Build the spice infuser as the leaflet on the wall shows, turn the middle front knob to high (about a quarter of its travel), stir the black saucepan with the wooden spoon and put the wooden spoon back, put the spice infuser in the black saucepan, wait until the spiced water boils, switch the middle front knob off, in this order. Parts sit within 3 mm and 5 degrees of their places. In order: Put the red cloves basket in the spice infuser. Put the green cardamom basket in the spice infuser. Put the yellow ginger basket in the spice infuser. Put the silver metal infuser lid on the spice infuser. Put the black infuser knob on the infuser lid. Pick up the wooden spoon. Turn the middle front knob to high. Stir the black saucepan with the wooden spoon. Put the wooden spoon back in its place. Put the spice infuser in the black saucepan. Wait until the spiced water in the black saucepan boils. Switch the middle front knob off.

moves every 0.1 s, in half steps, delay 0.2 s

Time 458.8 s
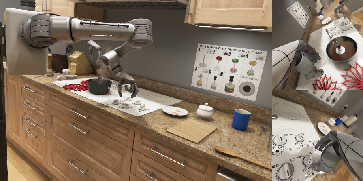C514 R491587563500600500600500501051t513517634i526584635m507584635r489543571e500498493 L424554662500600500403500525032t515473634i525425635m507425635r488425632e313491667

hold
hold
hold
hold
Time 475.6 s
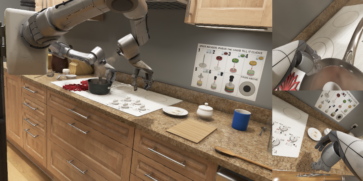C514 R509563519500600500586500551047t513519634i526582636m507583635r489543571e482469430 L457588642500600500423500437000t517458634i526445635m505445635r488448631e357542666

L500498500t503465482
L508496505t503465482
L518494513500502500500t503465482
L531492525t503465482
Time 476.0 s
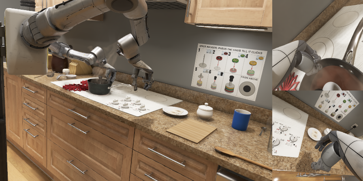C514 R509563519500600500586500551047t513519634i526582636m507583635r489543571e482469430 L458588643500600500423500437000t517458634i526445635m505445635r488448631e358542666

L541492534502500499500t503465482i495520489
L547492540t503465482
L547492540t503465482
L547492540t503465482e539488496
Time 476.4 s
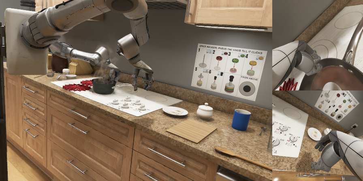C514 R509563519500600500586500551047t513519634i526582636m507583635r489543571e482469430 L467588649499600500422499437000t517458634i524445635m505445635r488448631e363541666

L547492540t503465482
L549492539t503465482m501512493
L550494541t502465482
L548494542t502465482m499511494
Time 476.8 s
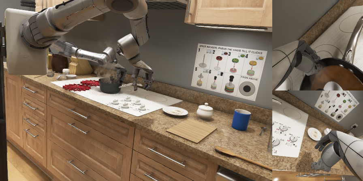C514 R509563519500600500586500551047t513519634i526582636m507583635r489543571e482469430 L478588658499600500422499437000t517458634i523445635m507445635r488448631e370539665

L548492542t502465482m496510495
L549494539t502465482
L547494540t502465482m498511494
L547494538t502465482m500512493e551486483
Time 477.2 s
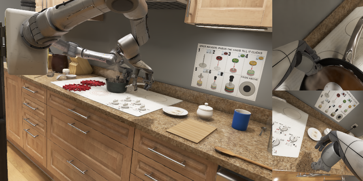C514 R509563519500600500586500551047t513519634i526582636m507583635r489543571e482469430 L489588667499600500422499437000t517458634i523445634m505445635r488448631e379538662

L547492540t502465482
L545492539t502465482
L541494534t502465482
L533496526t502465482
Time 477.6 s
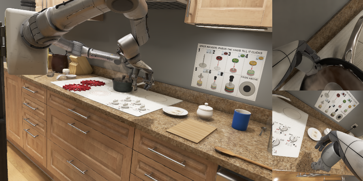C514 R509563519500600500586500551047t513519634i526582636m507583635r489543571e482469430 L499588676499600499422499437000t517458634i523445634m504446635r488449631e389536658

L525496520t501473488i498516492m501510494r500503499
L511496511t500491497i499505498m501503499r500501500
Lt500501500i501500500m500499500r500499500
Li501499500
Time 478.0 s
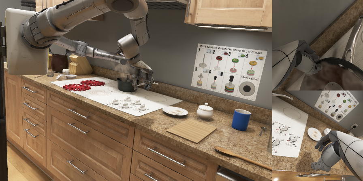C514 R509563519500600500586500551047t513519634i526582636m507583635r489543571e482469430 L505588681499600500422499437000t517459634i521444635m503446635r488449631e396534654

Li501500500m500499500r500499500
Lt500500499i500500499m500499500r500498500
Lt500502500i500498500m500497500r500497500
Lt499506500i500492500m500491500r500492500
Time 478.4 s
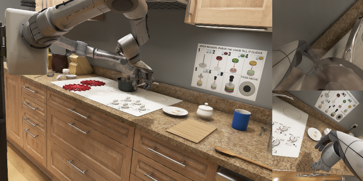C514 R509563519500600500586500551047t513519634i526582636m507583635r489543571e482469430 L505588681500600500422500437002t517461634i523442635m504444635r488447631e396535654

Lt499509500i501488500m501488500r500487500
Lt498510500i501487500m502487500r500483500
Lt499506500m502491500
Lr500492500
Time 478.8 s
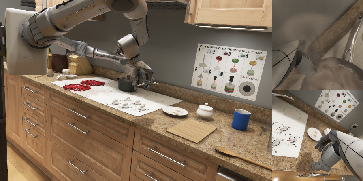C514 R509563519500600500586500551047t513519634i526582636m507583635r489543571e482469430 L505588681500600500422500437022t515470634i524430635m505431635r488433631e396535654

hold
Li501500500
hold
hold
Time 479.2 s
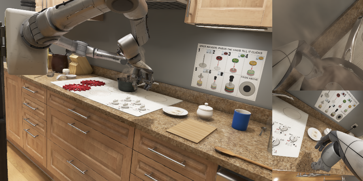C514 R509563519500600500586500551047t513519634i526582636m507583635r489543571e482469430 L505588681500600500422500437030t515472634i524427635m506427635r488425631e396535654

L497468499t499504500i500495500m501495500r501496500
L495436498t499505500
L481414495500502500500r500496500
L459412488500504500500e467458532
